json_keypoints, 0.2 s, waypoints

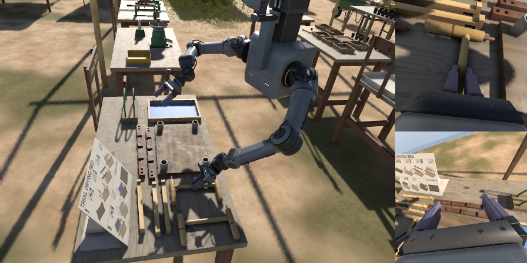R 545 -260 321, 82 0 -57, 0 -100 0, 94. L 531 151 20, 61 -24 -76, -36 -93 0, 19. Base. Camera 1066 1016 1079, -43 -70 -58, -87 48 6
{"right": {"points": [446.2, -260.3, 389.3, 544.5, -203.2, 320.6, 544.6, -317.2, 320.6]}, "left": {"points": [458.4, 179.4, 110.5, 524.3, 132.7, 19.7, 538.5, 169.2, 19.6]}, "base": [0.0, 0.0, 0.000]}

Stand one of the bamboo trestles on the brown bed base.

{"left": {"points": [458.4, 179.5, 121.5, 527.8, 141.6, 30.7, 535.0, 160.3, 30.6]}, "base": [0.1, 0.2, 0.000]}
